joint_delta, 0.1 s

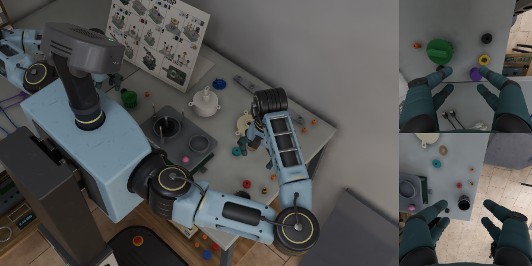R joints 81 71 -69 126 -85 102 -45, 380 -260 225, 0 0 -100, 18 -98 0, 62, tips 18 -39 131, 19 39 131, -19 38 131, -19 -39 131. L joints 109 101 -124 139 -105 83 -143, 299 345 94, 1 2 -100, -100 4 0, 45, tips 18 31 131, 19 -30 131, -19 -30 131, -19 30 131. Torso joints 748. Base. Camera -216 -598 1230, 43 41 -81, 69 -72 0

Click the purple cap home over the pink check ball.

R500499500499500501500499t500500500i500500500m500499500r500500500 L440608506482457460376501t500500499i500500500m500500499r500500500 B500500500
